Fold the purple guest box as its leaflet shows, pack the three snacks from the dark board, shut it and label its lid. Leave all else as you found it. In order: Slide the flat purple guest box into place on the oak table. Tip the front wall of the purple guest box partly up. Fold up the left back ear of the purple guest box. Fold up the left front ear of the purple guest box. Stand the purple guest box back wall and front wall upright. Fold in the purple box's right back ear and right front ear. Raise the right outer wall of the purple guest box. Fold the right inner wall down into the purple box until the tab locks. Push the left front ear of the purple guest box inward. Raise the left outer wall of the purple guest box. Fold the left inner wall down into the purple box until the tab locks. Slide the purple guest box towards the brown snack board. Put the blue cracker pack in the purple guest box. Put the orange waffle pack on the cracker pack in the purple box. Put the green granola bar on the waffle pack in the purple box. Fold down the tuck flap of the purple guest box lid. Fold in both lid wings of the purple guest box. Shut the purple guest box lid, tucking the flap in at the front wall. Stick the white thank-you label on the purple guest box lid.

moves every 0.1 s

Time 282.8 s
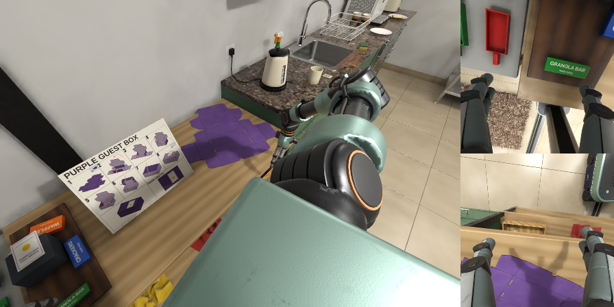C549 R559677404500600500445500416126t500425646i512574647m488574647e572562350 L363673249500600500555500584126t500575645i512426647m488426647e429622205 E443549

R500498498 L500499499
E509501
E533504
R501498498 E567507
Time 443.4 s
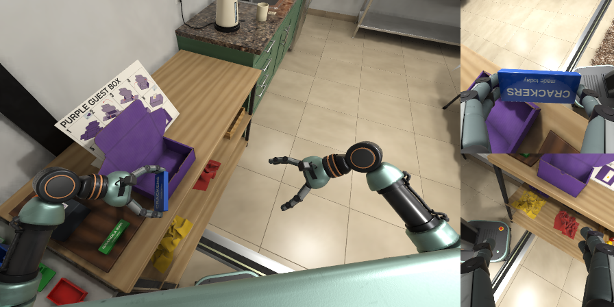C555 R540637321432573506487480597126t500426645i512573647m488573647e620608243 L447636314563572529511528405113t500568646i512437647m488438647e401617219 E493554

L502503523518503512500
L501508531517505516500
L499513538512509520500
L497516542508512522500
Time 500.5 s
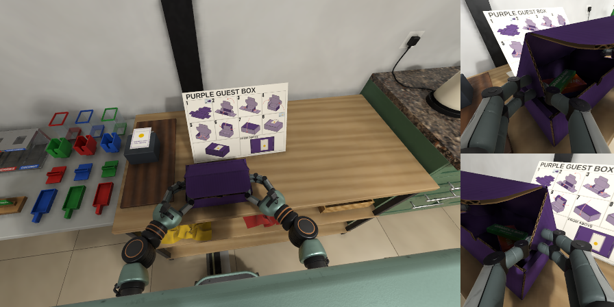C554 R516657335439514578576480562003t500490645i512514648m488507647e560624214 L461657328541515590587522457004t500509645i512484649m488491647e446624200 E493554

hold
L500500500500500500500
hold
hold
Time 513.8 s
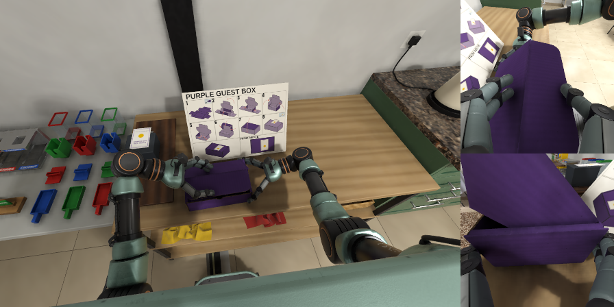C554 R512671344409538485483500599126t500412638i512588638m488588639e567623278 L481637326582556512516498401072t500545646i512456647m488456647e444629244 E493554

Rt500506503i500494503m500495502
Rm500497501
Rt500504501 Lm500501500
Rm500497501
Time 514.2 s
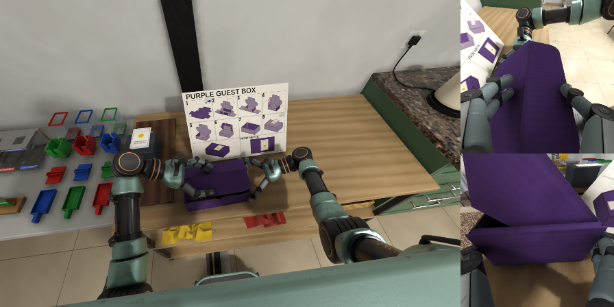C554 R512671344409538485483500599126t500415639i512586639m488584641e567623278 L481637326582556512516498401072t500545646i512456647m488456647e444629244 E493554

Rt500505503i500495503m500496502
Rt500507503i500493503m500495502
Rt500508504i500493504m500494503 L501499499501500500500
L505500500508499501500
Rt500508504i500492504m500493503 L508502502514498502500t500500499
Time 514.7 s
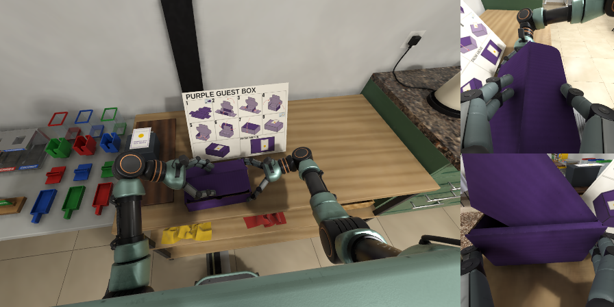C554 R512671344409538485483500599126t500416639i512586640m488583641e567623277 L483637326581555517517506402072t500545646i512456647m488456647e446629242 E493554

Rt500509505i500491505m500492504 L506507503517498503500
L501511503517499503500
Rt500511505i500490505m500491504 L499514505514500503500
Rt500512505i500489505m500490504 L498515508510500502500
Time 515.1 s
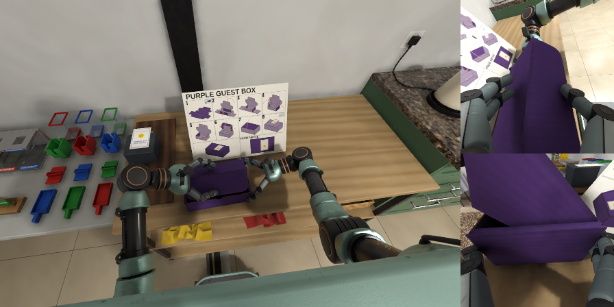C554 R512671344409538485483500599126t500416640i512585640m488583641e566623278 L483643329579554530517528406072t500545645i512456647m488456647e450630235 E493554

R499499499t500513506i500488506m500489505 L497514510t500500501
Rt500513506i500487506m500488505 L497513512500500500500
L497512514496500499500
Rt500515507i500486506m500486506 L497510513494499499500
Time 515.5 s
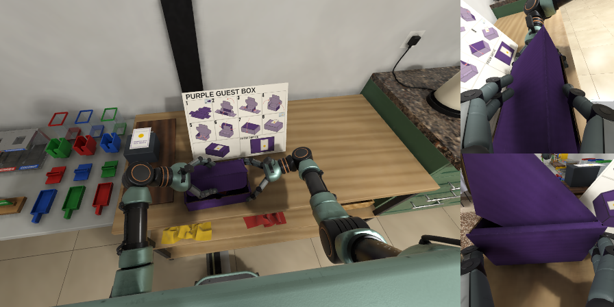C554 R512671344409538485484500599126t500416640i512585640m488583641e566623278 L482648335579554529517526405074t500548646i512456647m488456647e447630239 E493554

L498506508496499499500
Rt500517507i500485506m500485506 Lt500497500
L500500500500500500500t500496500
Rt500519507i500485506m500483506
Ri500484507m500482507 L500500499t500495500
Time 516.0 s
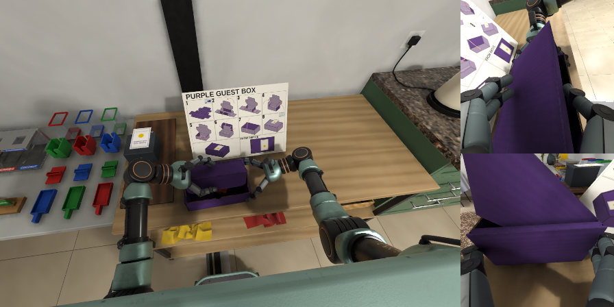C554 R512671344409538485484500599126t500417640i512584640m488583641e566623278 L482649336579554527517523404074t500547645i512456647m488456647e446629242 E493554

Rt500520507i500483507m500481507 L500505498502500500500
L500510496505500501500
Rt500521508i500481508m500479508 L501512494507500502500t500496500
L501511492508500501500
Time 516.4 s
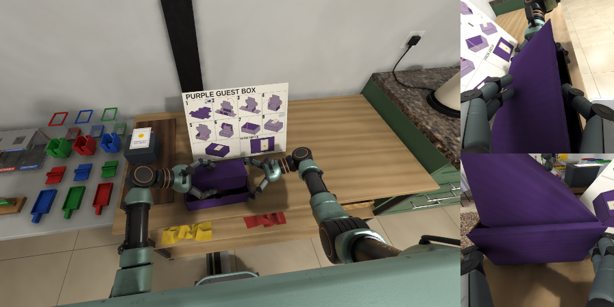C554 R512671344409538485484500599126t500418640i512584640m488583641e566623278 L482653335578554530517529406072t500545645i512456647m488456647e447630238 E493554

Rt500522508i500480508m500477508 L502509490505500500500
Rt500524508i500479508 L502507486
Rt500525509i500478508m500476508 L502506482501500500500
L503507478501500500500m500503501
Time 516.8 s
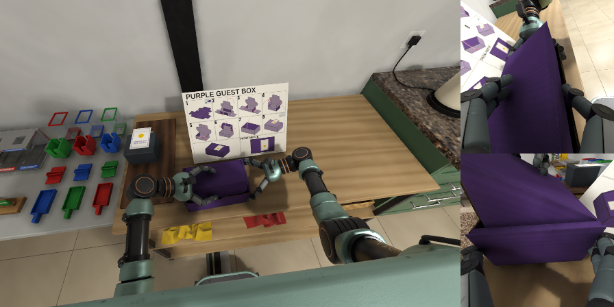C554 R512671344409538485483500599126t500417640i512583640m488582641e566623277 L483656331578553533516534407076t500545645i512456647m488449646e448630231 E493554

Rt500527509m500475508 L503509478496500499500t500495500i500504500m500510501
L503511481491500498500t500492499i500507499m500514500
L502508488492500498500t500490499i500509499m500519500
L501504493t500505500i500497500m500512500
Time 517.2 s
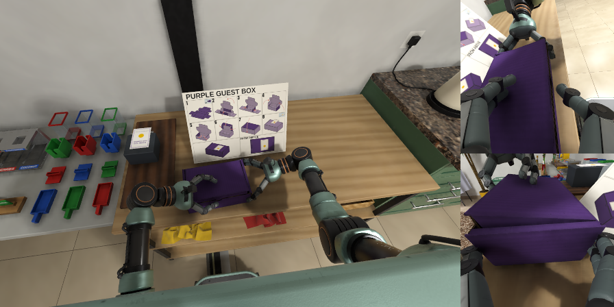C554 R512671344409538484482500598126t500416640i512582641m488581642e566623278 L484659324579554530517528406067t500538645i512460646m488447646e449630227 E493554

Lm500512501
Lm500513501
Lt500504500m500516500
L501505497m500518500
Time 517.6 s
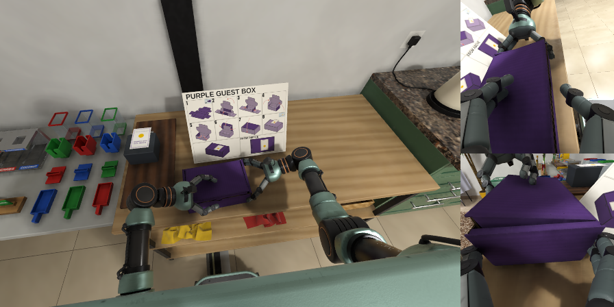C554 R512671344409538484482500598126t500416639i512582641m488581642e566623278 L484659324579553530517528406075t500544645i512457647m488447646e449630227 E493554

L501508497497499500500m500519500
L501510496m500520500
L501510495496499500500m500521500
Ri500481507m500477508 L500508495m500522499
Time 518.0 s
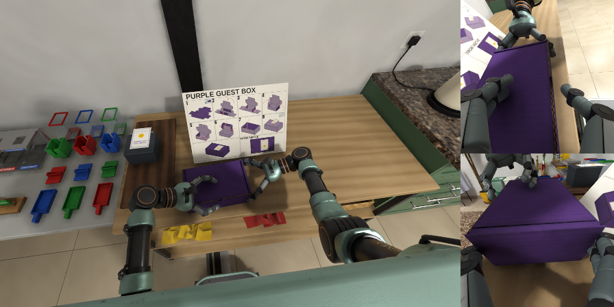C554 R512671344409538484482500598126t500416639i512582641m488581642e566623278 L484661324578553532519528406075t500545645i512456647m488449646e449630227 E493554

Lm500524499
Lm500523499
Lm500524499
Rt500521508i500486506m500482506 Lm500525498
Rt500507503i500496502m500494502 L501503495m500525498
Rt500499500i500501500m500501500 L501501495m500525498
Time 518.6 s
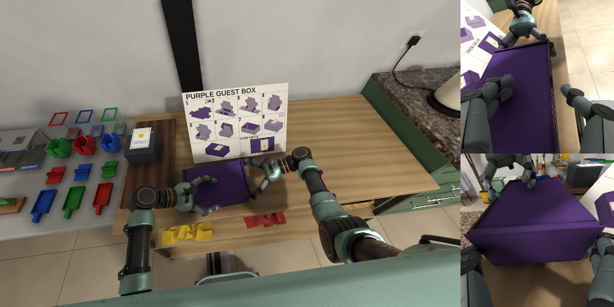C554 R512671344409538484482500598126t500416639i512582641m488581642e566623278 L484661324578553532519528406073t500545645i512456647m488453647e449630227 E493554

Rt500498499i500502499m500502499
Rt500498498i500503497m500504497
Rt500498498i500504497m500504497 Lm500516498
R501498500t500490491i500513492m500514491 L500503496m500514498
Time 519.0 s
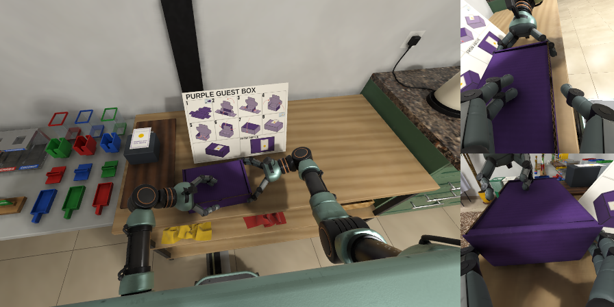C554 R512671344409538485483500599126t500412637i512584639m488583640e566623278 L484660324578554531519527406069t500545645i512456647m488461647e449630227 E493554

R506497500t500488490i500511494 L500495496m500513498
R512495501t500492494i500509495m500510494 L499486496m500512498
R519491503t500498499 L494473496m500501500
R524486504 L489467496m500487502
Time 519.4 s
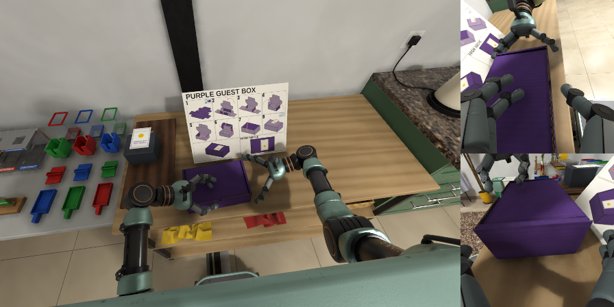C554 R517669345409538485483500599126t500401628i512597632m488597632e570622278 L483654322578554530519525405064t500545645i512456647m488472645e448630226 E493554

R524481503 L491478497m500485502
R521477503 Lm500488501
R518475503
R516476502 Lm500497500
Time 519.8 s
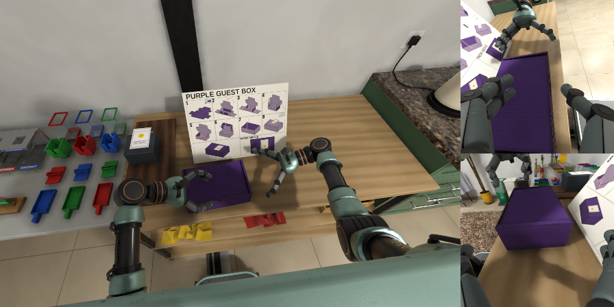C554 R526661347409538485483500599126t500402629i512597632m488597632e577620278 L480649322578555530519525405071t500545645i512456647m488458647e446630227 E493554

R509484500
R502494499
hold
hold
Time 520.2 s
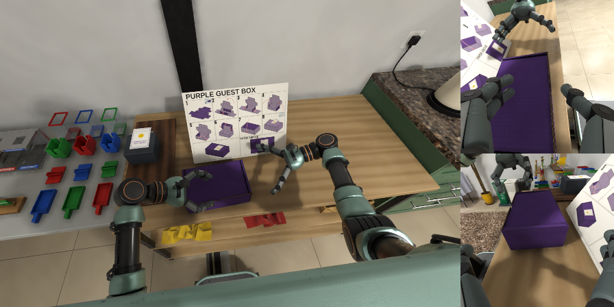C554 R529656347409538485483500599126t500402629i512597632m488597632e579620278 L480649322578554530519525405071t500545645i512456647m488457647e446630227 E493554

hold
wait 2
R499499500
hold
hold
